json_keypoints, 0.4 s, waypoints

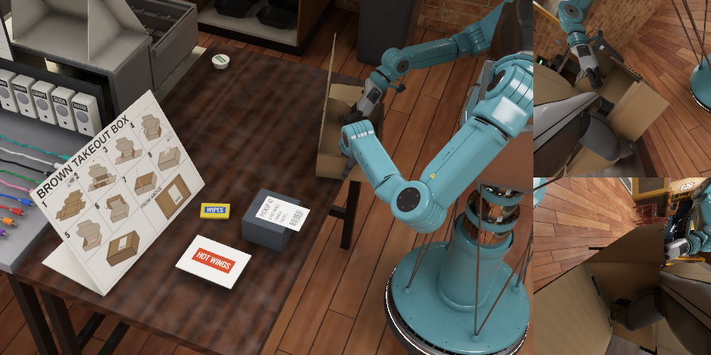R 478 -56 800, 68 7 -73, -17 98 -6, 0, tips 17 38 124, 21 50 125, 4 49 123. L 406 157 802, 15 14 -98, -24 97 10, 27, tips 14 -26 124, 21 -69 125, 4 -67 125. Base. Camera 113 1455 2078, 26 -66 -71, -92 -39 2
{"right": {"points": [396.5, -64.8, 888.2, 479.6, -65.9, 801.0, 476.2, -46.3, 799.8], "thumb": [17.2, 38.3, 123.9], "index": [21.3, 50.4, 124.9], "middle": [4.4, 49.3, 123.4]}, "left": {"points": [388.7, 140.7, 919.3, 400.7, 179.8, 804.1, 411.9, 134.7, 799.4], "thumb": [14.3, -26.2, 124.4], "index": [21.0, -68.8, 125.3], "middle": [4.0, -66.9, 125.3]}, "base": [0.0, 0.0, 0.000]}

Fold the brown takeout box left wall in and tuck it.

{"right": {"points": [395.8, -64.0, 879.9, 478.0, -65.4, 791.9, 474.5, -45.7, 790.6], "thumb": [18.1, 64.2, 112.0], "index": [19.2, 34.3, 116.9], "middle": [4.6, 45.1, 121.0]}, "left": {"points": [387.1, 151.1, 918.4, 403.6, 170.0, 800.7, 408.4, 150.6, 799.9], "thumb": [17.3, -51.0, 116.6], "index": [20.5, -52.5, 121.1], "middle": [4.0, -59.7, 123.0]}, "base": [0.1, 0.1, 0.000]}
